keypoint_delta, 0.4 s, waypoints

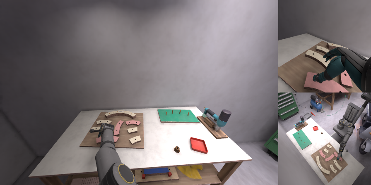R -293 576 505, -50 86 5, -5 -9 99, 62, tips 13 2 105, 18 76 106, 3 76 105. Base. Camera 671, 0 44 90, 100 0 0

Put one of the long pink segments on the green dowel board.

R521525496531514497528513506t500500500i500501500 B500500500
